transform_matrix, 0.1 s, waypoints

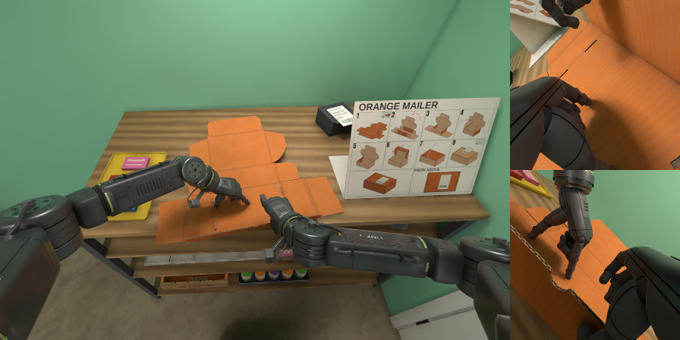R 448 -57 62, 33 13 -94, 87 33 35, 32, tips 12 8 91, 13 70 92, 5 37 63, -8 34 55, -18 33 50. L 521 46 12, 1 -1 -100, -11 99 -1, 60, tips 11 9 103, 13 -90 103, 5 -37 62, -9 -33 56, -17 -32 50. Base. Head -3 49. Camera 130 -5 631, 65 -3 -76, -5 -100 0
right matrix: -0.358 0.875 0.326 0.448 0.934 0.335 0.127 -0.057 0.002 0.350 -0.937 0.062; gripper: 0.032; thumb: 0.012 0.008 0.091; index: 0.013 0.070 0.092; middle: 0.005 0.037 0.063; ring: -0.008 0.034 0.055; little: -0.018 0.033 0.050
left matrix: -0.994 -0.108 0.006 0.521 -0.108 0.994 -0.007 0.046 -0.005 -0.007 -1.000 0.012; gripper: 0.060; thumb: 0.011 0.009 0.103; index: 0.013 -0.090 0.103; middle: 0.005 -0.037 0.062; ring: -0.009 -0.033 0.056; little: -0.017 -0.032 0.050
base: 0.000 0.000 0.000
head: -0.052 0.861

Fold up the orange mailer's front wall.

right matrix: -0.358 0.903 0.236 0.486 0.934 0.346 0.091 -0.054 0.000 0.253 -0.968 0.050; gripper: 0.030; thumb: 0.012 0.012 0.090; index: 0.012 0.070 0.092; ring: -0.008 0.034 0.056; little: -0.018 0.033 0.051
left matrix: -0.994 -0.107 0.004 0.519 -0.107 0.994 -0.017 0.047 -0.002 -0.017 -1.000 0.007; gripper: 0.056; thumb: 0.015 0.007 0.103; index: 0.015 -0.087 0.105; ring: -0.009 -0.034 0.056; little: -0.018 -0.032 0.051
head: -0.045 0.861
